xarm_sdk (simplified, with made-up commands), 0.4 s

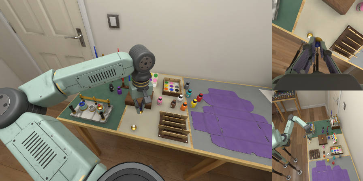R 552 -63 145, 0 -1 -100, 18 -98 1, 11. Base. Camera 239 -9 547, 73 -8 -68, -11 -99 0
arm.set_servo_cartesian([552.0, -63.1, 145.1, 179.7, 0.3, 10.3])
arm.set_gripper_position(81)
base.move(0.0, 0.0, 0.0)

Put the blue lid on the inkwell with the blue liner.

arm.set_servo_cartesian([591.5, 28.9, 145.0, 180.0, 0.0, 10.3])
arm.set_gripper_position(0)
base.move(0.1, -0.1, 0.0)
